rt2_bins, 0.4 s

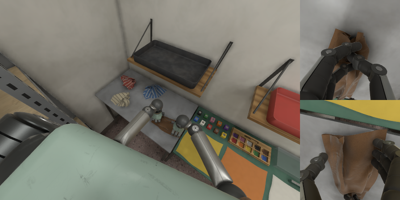R 492 -44 30, 23 0 -97, -97 1 -23, 88, tips 0 -54 145, 23 51 147, 0 51 147, -23 51 147. L 504 126 31, 10 -2 -100, 99 14 9, 0, tips 0 3 142, 23 12 141, 0 -13 149, -23 9 141. Base. Head 23 54. Camera 121 28 842, 53 22 -81, 39 -92 0

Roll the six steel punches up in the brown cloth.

0 112 129 128 128 128 128 76 128 128 128 128 128 128 128 128 128 128 128 128 128 128 128 128 128 128 255 128 128 128 128 128 128 128 128 128 128 128 128 128 128 128 128 128
